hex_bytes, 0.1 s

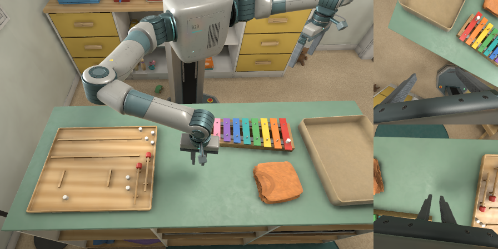R 36 780 365, 0 100 0, -99 0 11, 25. L 509 632 800, 0 100 -1, -79 0 -61, 128. Base. Camera 1658, -1 82 57, 100 1 0

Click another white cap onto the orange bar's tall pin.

8679268098047F87C3CDF800800800800800800000800800800
